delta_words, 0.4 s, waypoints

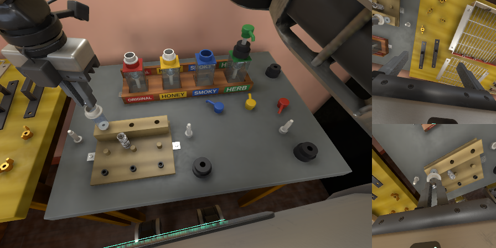R -206 262 235, 0 100 0, 99 0 -12, 12. L -438 104 220, 0 100 0, -98 0 -20, 110. Base. Head -11 56. Camera 1210, 0 83 56, 100 0 0

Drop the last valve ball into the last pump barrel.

R down 10 cw 1 close 3 L right 0 B500500500
